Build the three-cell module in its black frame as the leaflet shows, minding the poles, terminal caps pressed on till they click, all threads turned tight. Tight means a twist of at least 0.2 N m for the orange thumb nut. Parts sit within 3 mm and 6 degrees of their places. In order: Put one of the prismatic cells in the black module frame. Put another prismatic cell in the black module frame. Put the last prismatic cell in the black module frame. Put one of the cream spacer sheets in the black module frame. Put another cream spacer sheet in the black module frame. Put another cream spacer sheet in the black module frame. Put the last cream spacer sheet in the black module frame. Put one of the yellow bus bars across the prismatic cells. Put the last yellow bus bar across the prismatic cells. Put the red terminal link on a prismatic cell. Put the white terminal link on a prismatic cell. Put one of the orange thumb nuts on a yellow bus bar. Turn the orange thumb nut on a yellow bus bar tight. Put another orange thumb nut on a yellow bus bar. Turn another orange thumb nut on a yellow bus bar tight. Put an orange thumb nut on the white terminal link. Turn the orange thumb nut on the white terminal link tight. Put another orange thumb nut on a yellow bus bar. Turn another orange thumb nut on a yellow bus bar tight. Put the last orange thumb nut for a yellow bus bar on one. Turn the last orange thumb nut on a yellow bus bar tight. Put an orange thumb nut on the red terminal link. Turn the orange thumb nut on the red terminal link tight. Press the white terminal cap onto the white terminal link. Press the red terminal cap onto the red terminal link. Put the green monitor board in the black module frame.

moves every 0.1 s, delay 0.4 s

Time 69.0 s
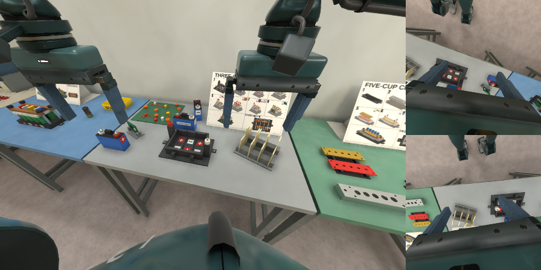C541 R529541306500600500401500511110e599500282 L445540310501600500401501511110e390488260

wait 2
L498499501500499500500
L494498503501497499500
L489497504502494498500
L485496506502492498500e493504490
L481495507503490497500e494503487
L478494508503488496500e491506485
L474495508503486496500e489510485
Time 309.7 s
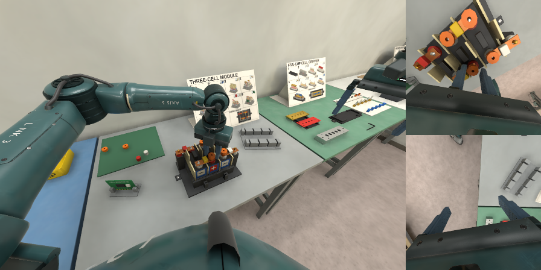C541 R609552324500600500438501579110e629520255 L510593330500600500594500466031e436533317

L500500500500485500469
hold
hold
hold
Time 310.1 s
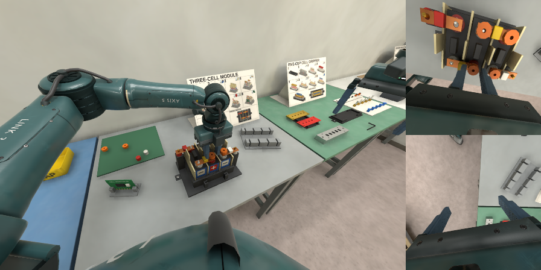C541 R609551324500600500438501579110e629519255 L510593330499600500589501546032e436530317

L500500500500504500500
L500500500500523500500
L500500500500543500500
L500500500500554499500
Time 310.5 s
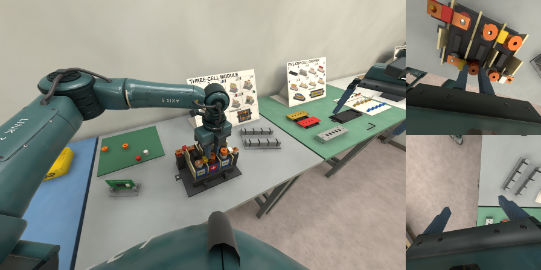C541 R609551324500600500438501579110e629519256 L510593330499600500586501552024e436530317

L501500500500555499500
L501500500500557499500
L501500500500556499500
L501500500501556499500
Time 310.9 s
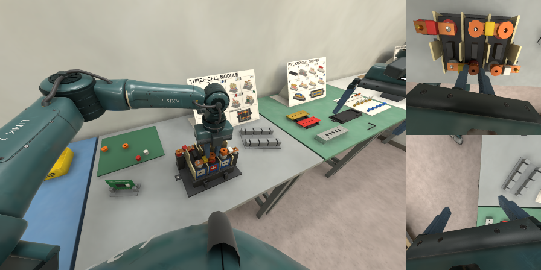C541 R609551324500600500438501579110e629519255 L510593330499600500599501513024e436531317

L500500500501556499500
L500500500500556499500
L501500500500557500500e501499500
L501500500500556500500
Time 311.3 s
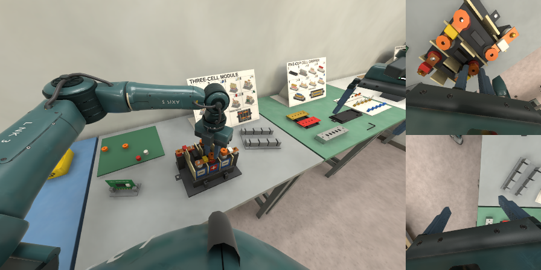C541 R609551324500600500438501579110e629519255 L510593330499600500577501436024e436533317

L501500500500556500500
L501500500500556499500
L500500500500557499500
L500501500500557499500
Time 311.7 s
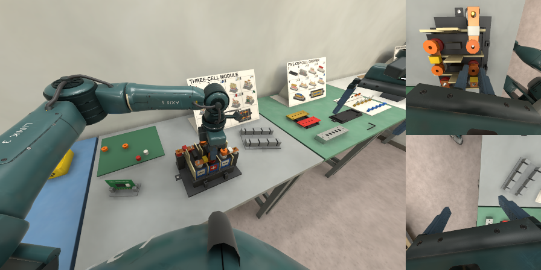C541 R609551324500600500438501579110e629519255 L510593330499600500506500400024e436533317

L500501500500557499500
L500501500501557499500
L500501500501556499500
L500501500500557499500
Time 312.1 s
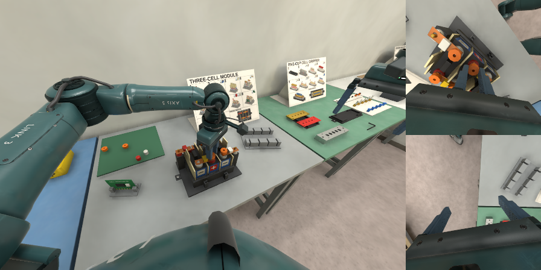C541 R609551324500600500438501579110e629519255 L510593330499600500432499427024e436534317

L500501500500553500500
L500501500500534500500
L500501500500515500500
hold
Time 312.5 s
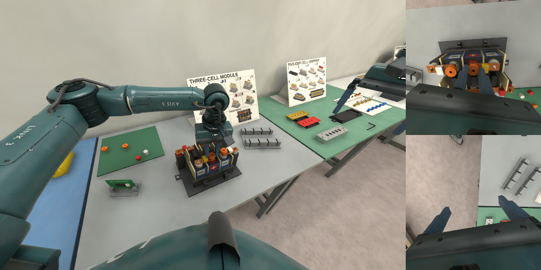C541 R609551324500600500438501579110e629519256 L510593330499600500400499499024e436535317

hold
L500501500500502500510
L500501500500501500508
L500501500500501500500
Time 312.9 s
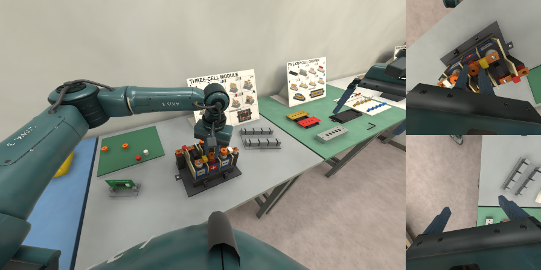C541 R609551324500600500438501579110e629519256 L510593330499600500407499537024e436536317

hold
L498499501
L492488504500497500500
L482477507500494500506
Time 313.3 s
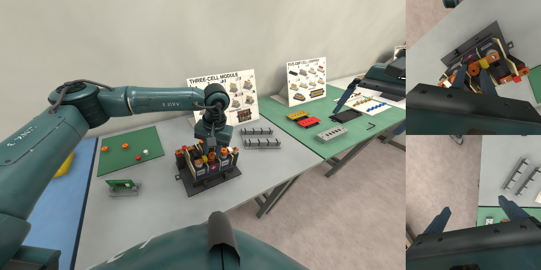C541 R609551324500600500438501579110e629519256 L510593330499600500408499538031e436536318

L465481513500488499500e468488493
L450493518500482499500
L443500521500479500500
L441500521500479500500
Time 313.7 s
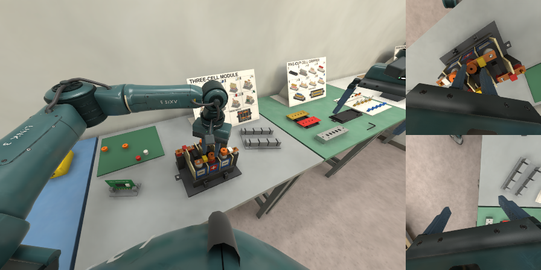C541 R609551324500600500438501579110e629519255 L508590331499600500407499536032e435535317

L441502520500480500500
L442504520500480500500
L443509520500480501500
L444514520500480501500
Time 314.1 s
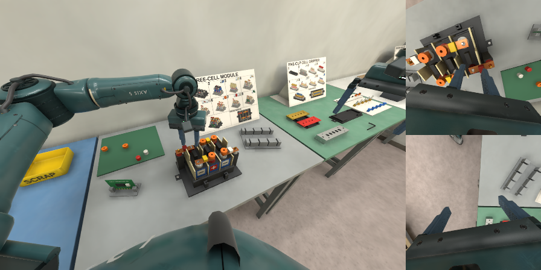C541 R609551324500600500438501579110e629519255 L487586338500600500401500511038e419532313

L444518520500480500500e474505481
L445520520500481500500
L445520520500481500500
L445521519500481501500
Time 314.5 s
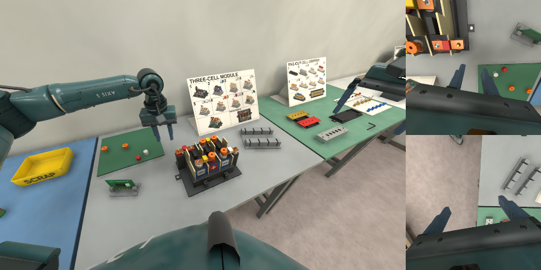C541 R609551324500600500438501579110e629519255 L463589347500600500402500482038e402534305

L445520520500480501500
L445520520500480500500
L446520519500481500500
L448521518500482501500
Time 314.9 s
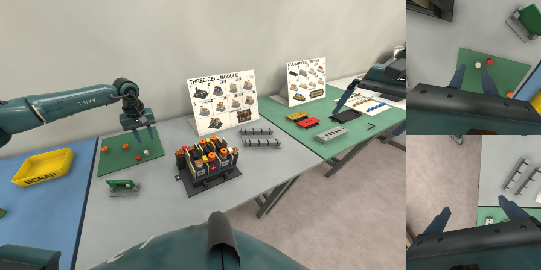C541 R609552324500600500438501579110e629520255 L440598356501600500411501455038e393538298

L459522514500486501500
L474522509501491500500
L488515505501495500500
hold
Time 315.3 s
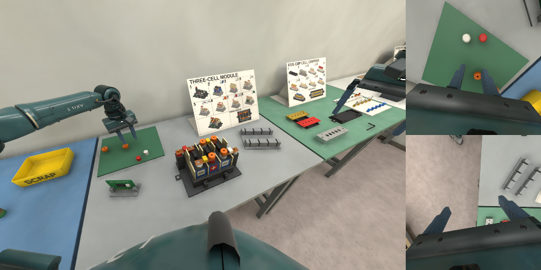C541 R609552324500600500438501579110e629520255 L417606364501600499427500432038e389542294

hold
L500500500
L500501500500498500500
L500505500500487500500
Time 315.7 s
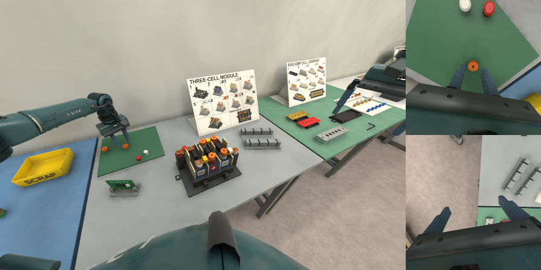C541 R609552324500600500438501579110e629520255 L407614368501600500436500423038e390545295

L501510500500476500500
L500513500500477500500
L500513500500486500500
L500508500
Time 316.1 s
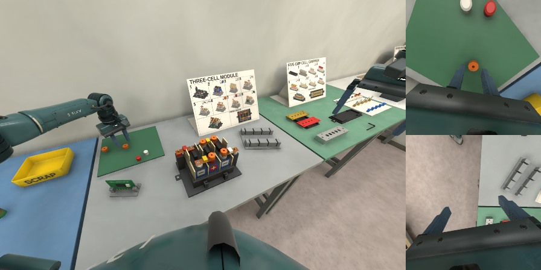C541 R609552324500600500438501579110e629520255 L407614368500600500438500421038e390545295

L501503500500499500463
hold
hold
hold
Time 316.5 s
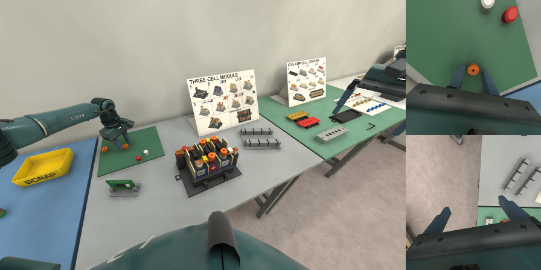C541 R609552324500600500438501579110e629520255 L407619367500600500462500408038e391547295

L501498499500499500500
L510486495500493500500e496490498
L522474490500484500500
L537470484500474500500
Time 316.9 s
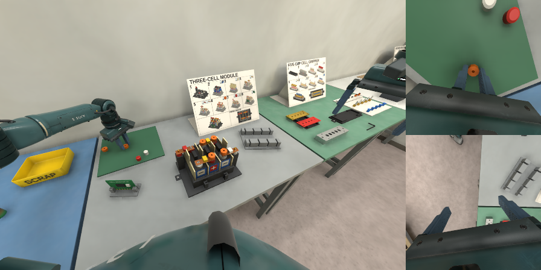C541 R609552324500600500438501579110e629520255 L407619368500600500462500408025e391548295

L548472478499466500500
L554474476499462500500
L556474475499460499500
L555475475499461499500
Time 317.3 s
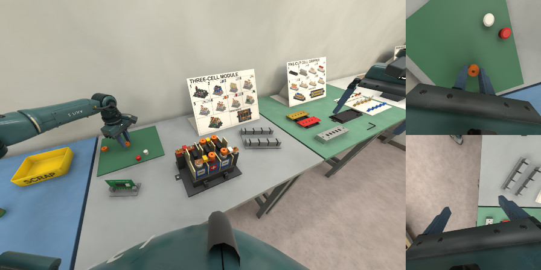C541 R609551324500600500438501579110e629519255 L414612365500600501477501403025e389544294

L555474475499461499500
L555474475499460499500e514487513
L555475475499460500500
L555476475499460500500
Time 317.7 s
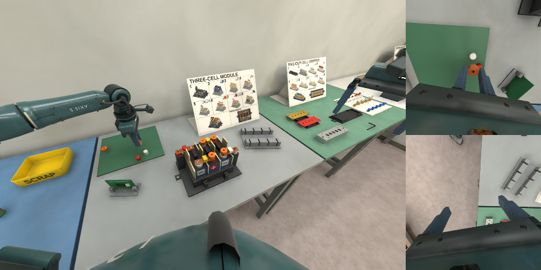C541 R609551324500600500438501579110e629519256 L436601354500600500531500405025e389540294

L555479475499461499500
L557483474499459499500
L558488474499458500500e536489521
L558493474499458500500e540488520
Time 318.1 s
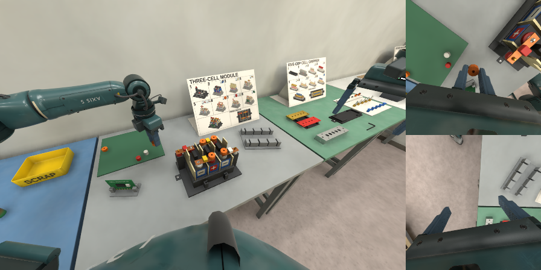C541 R609552324500600500438501579110e629520256 L458591343499600500577500436025e395535300

L556499475499460500500
L541510481500470500500
L527517487500480499500
L512514494500490499500
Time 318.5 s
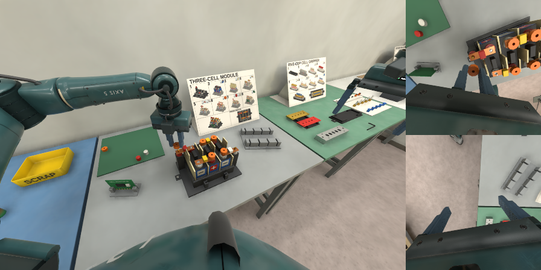C541 R609551324501600500438501579110e629519255 L482584332500600500600500491025e408531308

hold
hold
hold
L500505500
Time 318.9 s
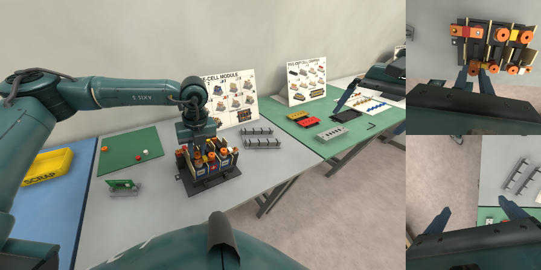C541 R609551324500600500438501579110e629519256 L498588325500600500596500529025e422529314

L500509500500500501500
L500511500
L500510501
hold
L500502500
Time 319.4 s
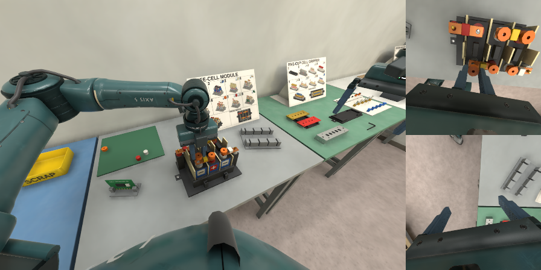C541 R609551324500600500438501579110e629519256 L498589325500600500596500530025e423530314

hold
hold
L500502500500524500500
L500502500500548500500
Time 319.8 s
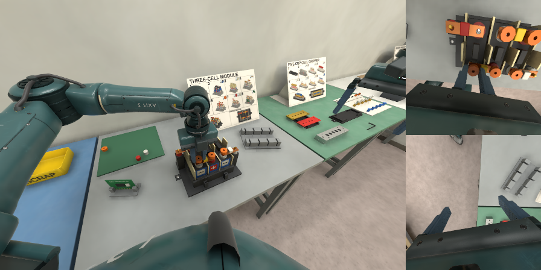C541 R609551324500600500438501579110e629519256 L498593325499600500596501530025e424532315

L500502500500559500500
L500502500500559500500
L500502500500560500500
L500502500500561500500e500499500
L500502500500560499500
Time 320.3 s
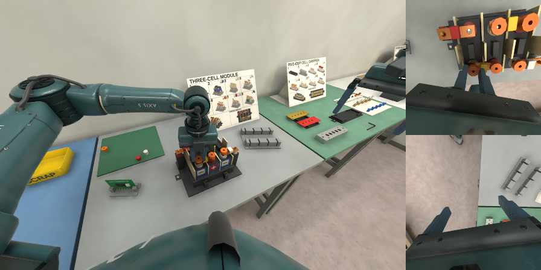C541 R609551324500600500438501579110e629519256 L498593325499600500600501497025e424533315

L500502499500560499500
L500502499500560500500
L499502499500561500500
L499502499500561500500
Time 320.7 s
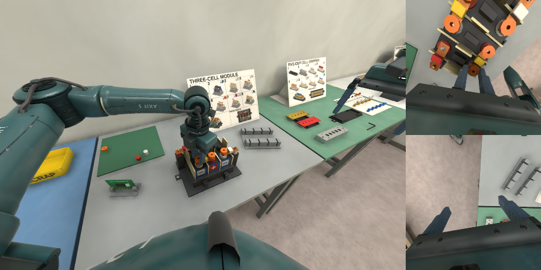C541 R609551324500600500438501579110e629519256 L498593325499600500563501422025e424534315

L499502499500561500500
L499501499500560500500
L499501499500561500500
L499501499500561500500e500500500
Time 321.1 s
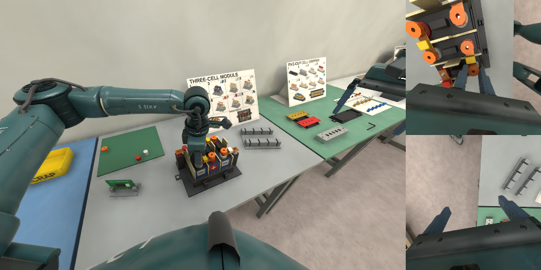C541 R609552324500600500438501579110e629519255 L498593325499600500482500402025e424535315

L499501500500560500500
L499501500500559500500
L499501500500556500500
L499501500500536500500
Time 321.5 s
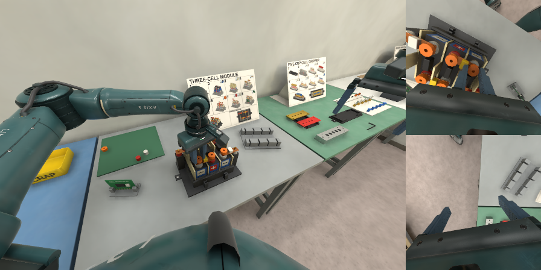C541 R609552324500600500438501579110e629519255 L498593325499600500413499450025e423536315

L499501500500515500510
L499501500500503500506
hold
hold
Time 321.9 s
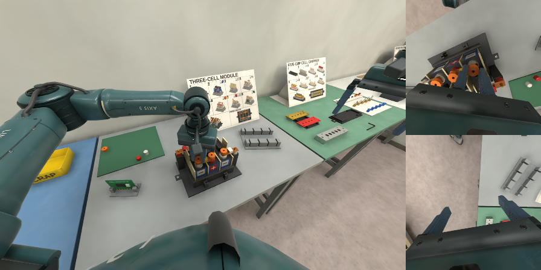C541 R609552324500600500438501579110e629520255 L498593325499600500405499532025e424536315

hold
hold
L500501500500475500500
L500500500500451500500e500498500
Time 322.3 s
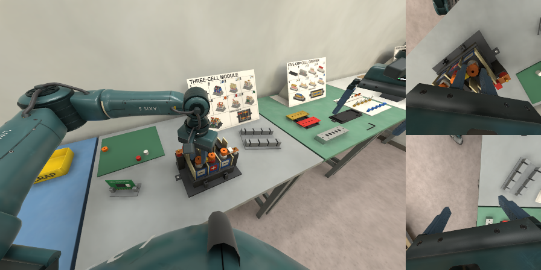C541 R609552324500600500438501579110e629520255 L498593325499600500410499544031e423537315

L500500501500440500500
L500500501500439500500
L500501500500438500500e501498500
L500500500500439500500
L500500500500439500500
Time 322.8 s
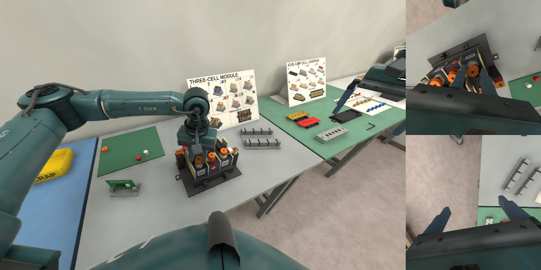C541 R609552324500600500438501579110e629520256 L498594325499600500401499512031e423537315

L500500501500439500500
L500500500499439500500e502496500
L501500500499439500500
L500500500500440500500
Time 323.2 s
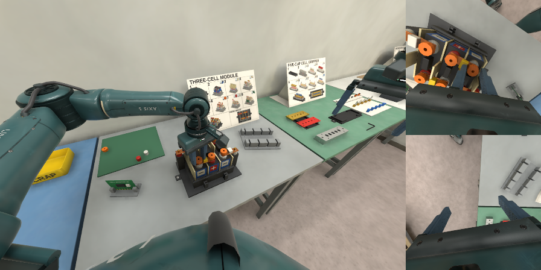C541 R609552324500600500438501579110e629520256 L498594325499600500427499431031e423536315

L500500500500440500500
L500500500500440500500
L500500500500439500500
L500500500500440500500e502495500
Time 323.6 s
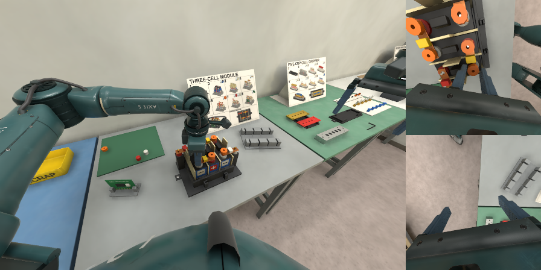C541 R609551324500600500438501579110e629519256 L498593325499600500508500400031e424534315

L500500500500440500500
L500500500500439500500
L500500500499439500500
L500500500499439500500
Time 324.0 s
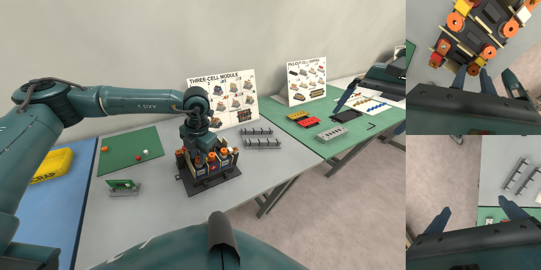C541 R609551324500600500438501579110e629519256 L498593325499600500582500443031e423534315

L500500500499443500500
L500500500500464501500e502495500
L500500500500486501486
hold
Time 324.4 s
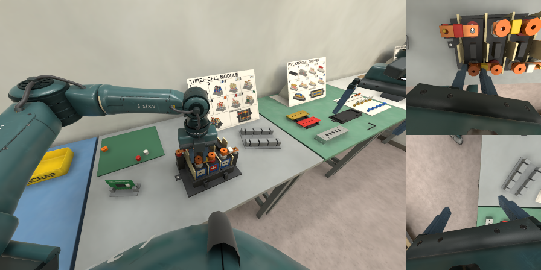C541 R609552324500600500438501579110e629519255 L498593325500600500597500525031e423533315

hold
hold
L500500500500504500500
L500500500500525500500
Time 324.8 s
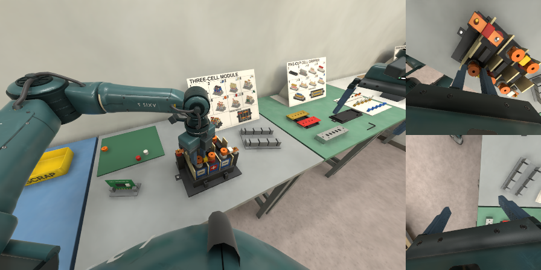C541 R609551324500600500438501579110e629519256 L498593325499600500569501572028e424531315

L500500500500548500490
L500500500500559500500
L500500500500561499500
L500500500500562499500
